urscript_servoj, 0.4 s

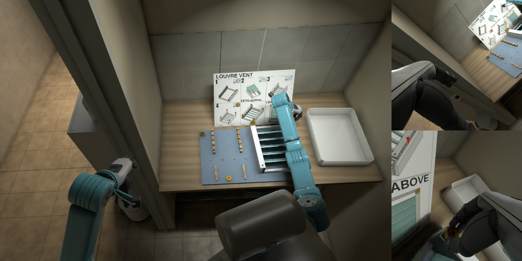R joints 61 38 1 62 -14 -110 74, 511 -632 95, 1 0 -100, -34 -94 0, 19, tips 15 30 124, 21 64 125, 4 64 125. L joints 140 44 -65 85 108 -106 20, 434 217 509, 0 0 -100, -82 57 0, 96, tips 15 12 123, 21 -106 124, 4 -106 125. Torso joints 226. Base. Camera 54 206 1216, 50 -29 -82, -55 -84 -4
servoj([1.0600, 0.6711, 0.0183, 1.0894, -0.2466, -1.9278, 1.2898]) # right
rq_move(205) # right
set_thumb([0.015, 0.030, 0.124]) # right
set_index([0.021, 0.064, 0.125]) # right
set_middle([0.004, 0.064, 0.125]) # right
servoj([2.4504, 0.7681, -1.1307, 1.4813, 1.8911, -1.8481, 0.3470]) # left
rq_move(0) # left
set_thumb([0.015, 0.012, 0.123]) # left
set_index([0.021, -0.106, 0.124]) # left
set_middle([0.004, -0.106, 0.125]) # left
set_torso([0.226])
set_base([0.000, 0.000, 0.0000])

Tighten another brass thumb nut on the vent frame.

servoj([0.8874, 0.7351, 0.0872, 1.3106, -0.0734, -1.8243, 1.0274]) # right
rq_move(207) # right
set_thumb([0.015, 0.029, 0.124]) # right
set_index([0.021, 0.064, 0.124]) # right
set_middle([0.004, 0.064, 0.124]) # right
servoj([2.4509, 0.7674, -1.1306, 1.4815, 1.8913, -1.8480, 0.3480]) # left
set_base([0.000, 0.000, -0.0001])
